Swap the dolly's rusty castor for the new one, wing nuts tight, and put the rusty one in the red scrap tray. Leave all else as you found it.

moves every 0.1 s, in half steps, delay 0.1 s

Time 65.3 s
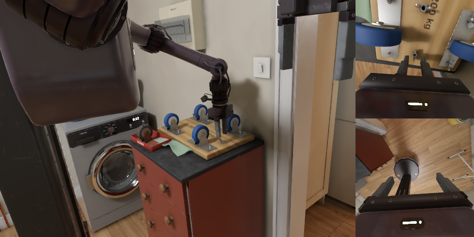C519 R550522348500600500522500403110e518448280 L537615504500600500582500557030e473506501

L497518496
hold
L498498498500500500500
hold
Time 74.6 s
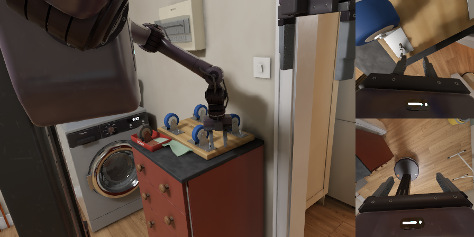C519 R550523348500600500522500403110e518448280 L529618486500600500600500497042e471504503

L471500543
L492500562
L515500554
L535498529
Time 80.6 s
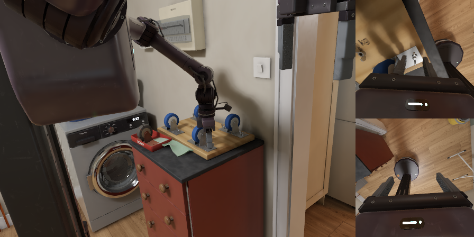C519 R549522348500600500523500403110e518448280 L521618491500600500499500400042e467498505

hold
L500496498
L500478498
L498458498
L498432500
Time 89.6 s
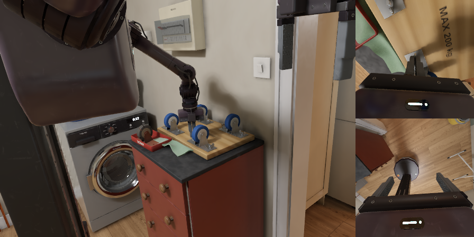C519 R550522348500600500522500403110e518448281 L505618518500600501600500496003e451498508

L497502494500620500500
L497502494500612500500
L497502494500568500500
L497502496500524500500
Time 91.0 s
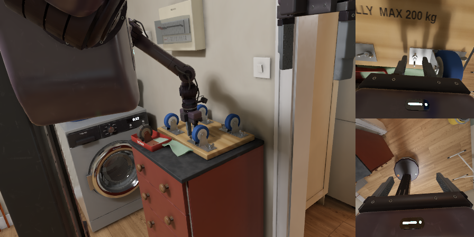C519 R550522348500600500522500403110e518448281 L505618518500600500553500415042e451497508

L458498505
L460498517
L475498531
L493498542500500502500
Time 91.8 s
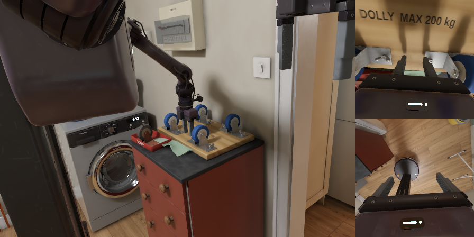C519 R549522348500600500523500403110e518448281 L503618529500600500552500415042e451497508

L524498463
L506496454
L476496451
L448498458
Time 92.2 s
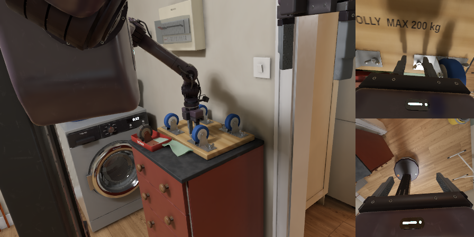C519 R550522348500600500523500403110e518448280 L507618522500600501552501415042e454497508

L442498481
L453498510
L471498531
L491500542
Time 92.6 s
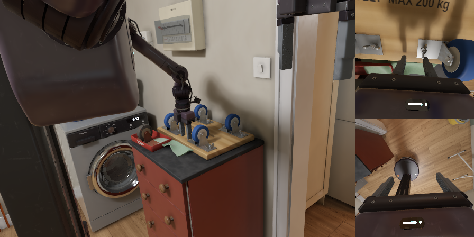C519 R549522347500600500522500403110e518448280 L497618520500600500552500415043e446495508

L524500545
L551498538
L555496513
L544496484
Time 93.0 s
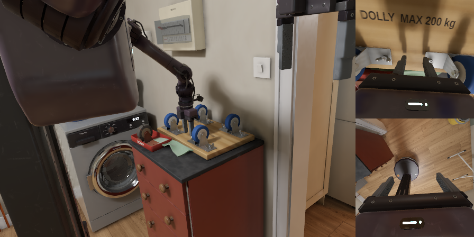C519 R549522348500600500523500403110e518448281 L503618529500600500552500415042e451497508

L526498463
L508496452
L476496451
L448498458
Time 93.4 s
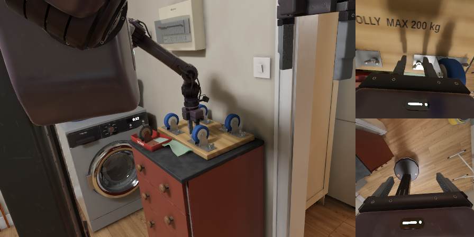C519 R550522348500600500523500403110e518448280 L507618522500600501552501415042e454498508

L442498481
L453498510
L471498531
L491500542
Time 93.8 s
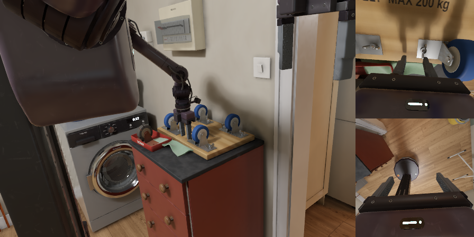C519 R549522347500600500522500403110e518448280 L497618520500600500552500415043e445495508

L524498545
L549498538
L555498513e554508495
L546496486
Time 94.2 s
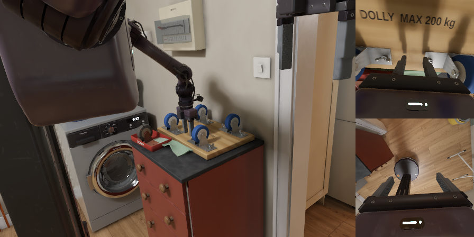C519 R549522348500600500523500403110e518448281 L503618529500600500552500415042e451497508

L529496465
L508496452
L476496451
L448496458
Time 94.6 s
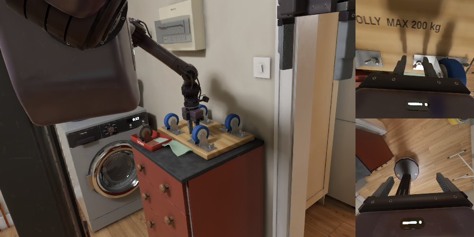C519 R550522348500600500523500403110e518448280 L507618522500600501552501415042e454497508

L442498481
L453498510
L471498531
L493500542
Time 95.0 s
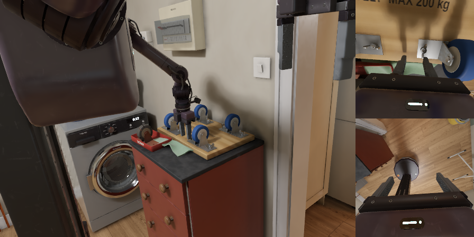C519 R549522347500600500522500403110e518448280 L497618520500600500552500415043e446495508

L523500543
L547496539
L538482522
L516470501
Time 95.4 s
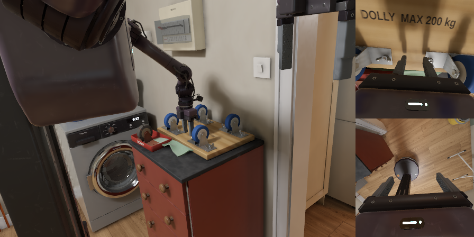C519 R550522348500600500523500403110e518448281 L502618529500600500552500415042e450497508

L504476475
L505486455
L505494446500504500500
L507502448500508500500
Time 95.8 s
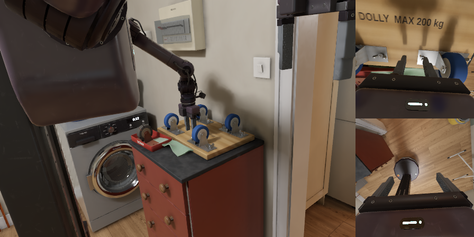C519 R549522348500600500522500403110e518448280 L504614523500600500552501415042e449495508

L507516468500510500500
L502526489500508500500
L500518498
L498504498500502500500
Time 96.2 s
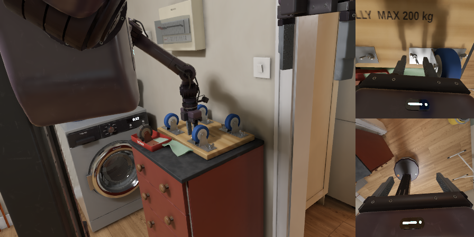C519 R550523348500600500522500403110e518448281 L505618518499600501547501412042e451497508

hold
hold
L497496496500500500460
L499498496500500500460
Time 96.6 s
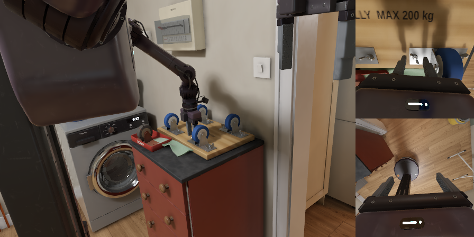C519 R549522348500600500523500403110e518448280 L505618518500600500546501411042e451497508

L500498498500500500460
hold
hold
L497498496500500498472
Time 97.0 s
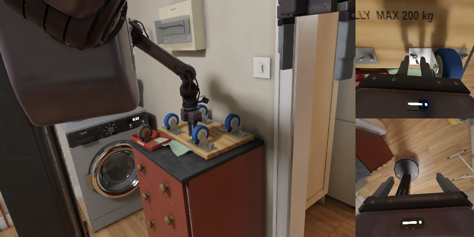C519 R550522348500600500522500403110e518448281 L505618518499600500546501411021e451497508

hold
L497498496500500500500
L497498496500506500500e512496500
L497498496500540500500
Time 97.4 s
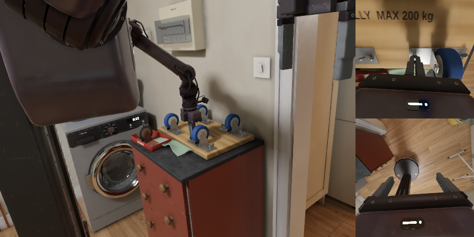C519 R550522348500600500522500403110e518448280 L505618518500600500546500411003e451497508

L497498496500578500500
L497498496500594500500
L497498496500596500500
L497498496500596500500
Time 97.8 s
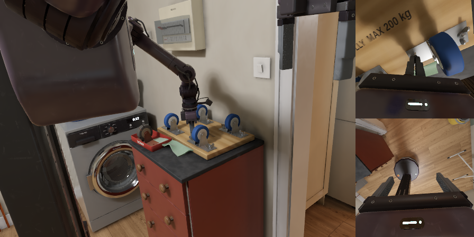C519 R550522348500600500522500403110e518448280 L505618518500600500489500401003e452496508

L497498496500596500500
L497498496500596500500
L497498496500590500500
L497498496500556500500
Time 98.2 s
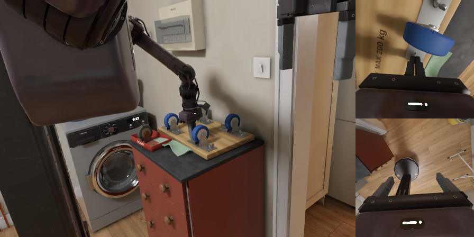C519 R550522348500600500522500403110e518448280 L505618518500600500426500433003e453495508

L497498496500522500500
hold
hold
L497498496500504500536
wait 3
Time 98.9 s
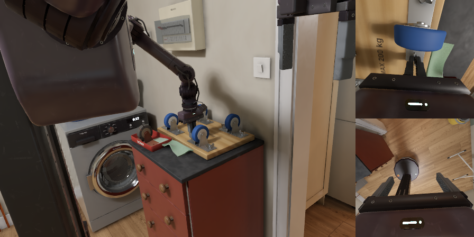C519 R550522348500600500522500403110e518448280 L505618518500600500417501444006e453495508

hold
hold
hold
hold
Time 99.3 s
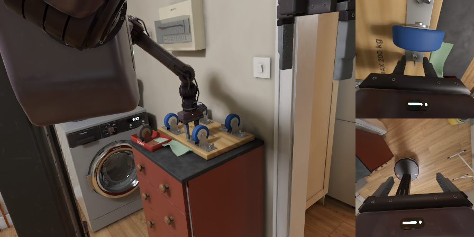C519 R550522348500600500522500403110e518448280 L505618517500600500416500446042e453495508

L500494498
L500478498500492500500
L498460498500478500500
L498440498500454500500
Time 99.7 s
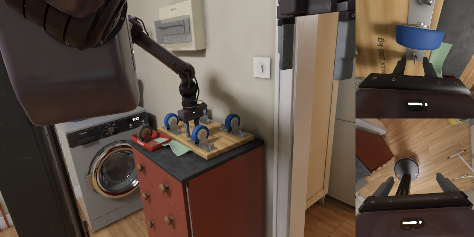C519 R550522348500600500522500403110e518448280 L505615518500600500419500442042e452494508

L497424496500428500500
L497416492500414500500
L492416487500410502500
L482424475500410502500
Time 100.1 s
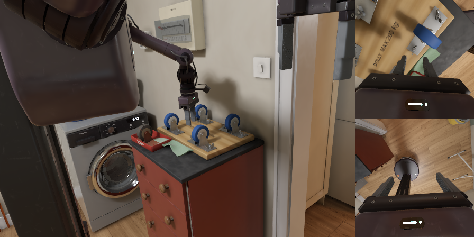C519 R549522348500600500522500403110e518448280 L505599517500600500462500407042e442491508

L473434460500410500500
L465442449500412500500
L463450447500420500500
L468464457500438500500
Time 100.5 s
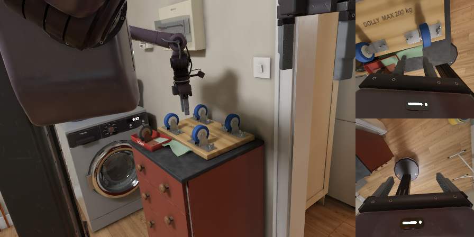C519 R550522348500600500522500403110e518448280 L499584508500600501529500404042e431489507

L479476471498458500500
L489488486498478502500
hold
L500500498500500500500
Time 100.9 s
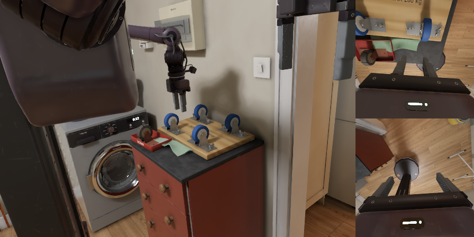C519 R549522348500600500522500403110e518448281 L495580503500600500553500415042e425489505

hold
hold
hold
hold
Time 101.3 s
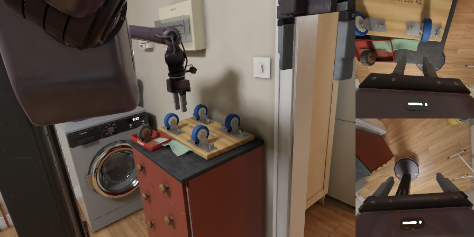C519 R550522348500600500523500403110e518448281 L495580503500600500553500415042e425489505

hold
hold
hold
hold
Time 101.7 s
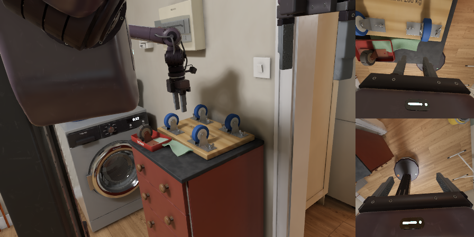C519 R550522348500600500522500403110e518448281 L495580503500600500553500415042e425489505

hold
hold
hold
hold
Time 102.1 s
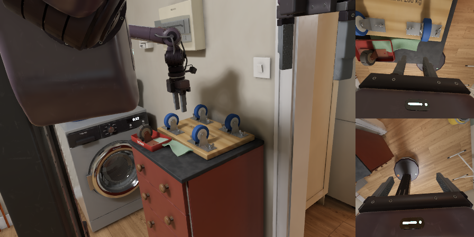C519 R549522348500600500523500403110e518448281 L495580503500600500553500415042e425489505

hold
hold
hold
hold
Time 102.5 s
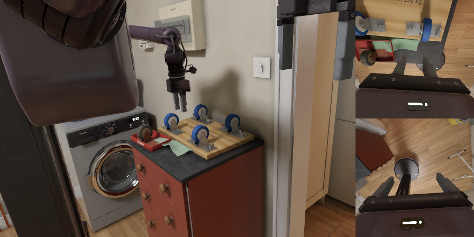C519 R549522348500600500523500403110e518448281 L495580503500600500553500415042e425489505

done
